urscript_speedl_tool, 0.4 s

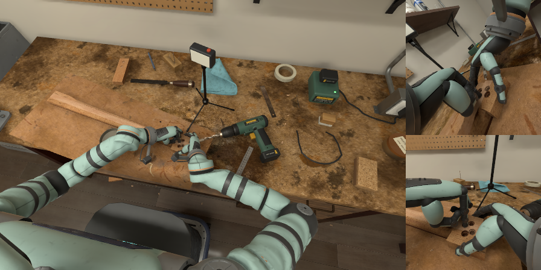R -106 724 332, -64 71 30, 42 0 91, 67, tips 12 -2 105, 18 78 106, 3 78 105. L -117 712 342, 34 94 9, -79 33 -51, 0, tips 18 -37 68, 15 -37 103, 5 -37 63. Base. Camera 750, -3 89 45, 100 4 0

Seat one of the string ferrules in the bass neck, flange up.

speedl(in_tool([0.000, 0.000, 0.000, 0.00, 0.00, 0.00]), a=5) # right
rq_move(89) # right
set_thumb([0.000, 0.000, 0.000]) # right
set_index([0.000, 0.000, 0.000]) # right
set_middle([0.000, 0.000, 0.000]) # right
speedl(in_tool([-0.003, -0.001, 0.016, 0.00, 0.00, 0.00]), a=5) # left
rq_move(255) # left
set_thumb([0.000, 0.000, 0.000]) # left
set_index([-0.003, -0.016, 0.005]) # left
set_middle([0.000, 0.000, 0.000]) # left
set_base([0.000, 0.000, 0.000])
